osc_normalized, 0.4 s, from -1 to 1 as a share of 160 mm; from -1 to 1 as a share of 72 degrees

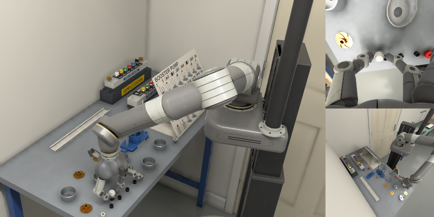R 459 301 896, -2 -4 -100, -49 -87 5, 30, tips 0 -28 176, 30 124 157, 0 25 178, -30 122 159. Base. Camera 139 1292 1903, 13 -84 -53, -98 -19 6

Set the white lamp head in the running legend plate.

[0.000, 0.000, 0.000, 0.000, 0.000, 0.000, 0.86, 0.000, 0.026, -0.005, 0.000, -0.013, 0.013, 0.000, -0.046, -0.010, 0.000, -0.019, 0.017, 0.000, 0.000, 0.000]
